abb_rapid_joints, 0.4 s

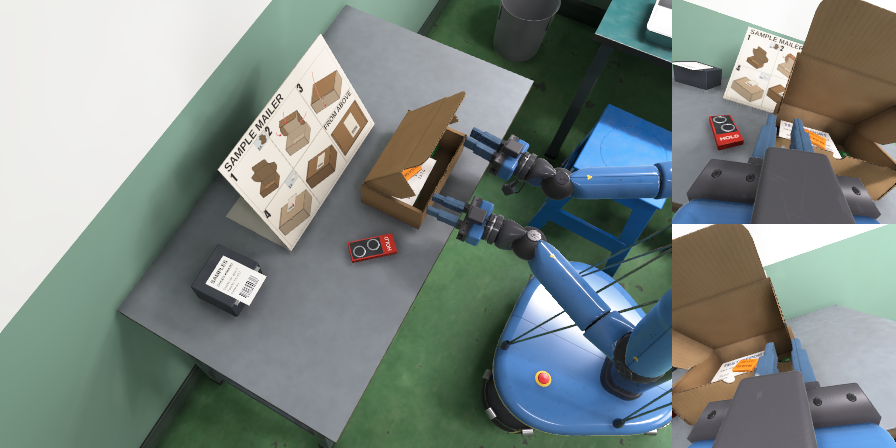R joints -29 -13 100 -97 -33 103, 540 -99 913, 100 -7 3, -7 -99 -10, 23. L joints -28 -13 101 -96 -32 103, 541 105 912, 100 7 3, 7 -99 10, 23. Torso joints 654. Base. Camera 375 766 2180, 24 -36 -90, -87 -50 -3
T_ROB_R: MoveAbsJ [-29.0,-12.7,100.2,-97.3,-33.2,103.5], vmax, fine, tool0;
T_ROB_R: g_MoveTo 23.4;
T_ROB_L: MoveAbsJ [-27.9,-13.0,100.7,-96.5,-32.3,102.7], vmax, fine, tool0;
T_ROB_L: g_MoveTo 23.4;
Set_torso [654.3];
Set_base [0.0,0.0,0.0];

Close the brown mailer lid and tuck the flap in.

T_ROB_R: MoveAbsJ [-28.4,-13.2,101.6,-95.1,-31.6,102.6], vmax, fine, tool0;
T_ROB_L: MoveAbsJ [-26.0,-13.4,102.1,-92.4,-29.7,99.1], vmax, fine, tool0;
Set_base [0.1,0.0,0.0];
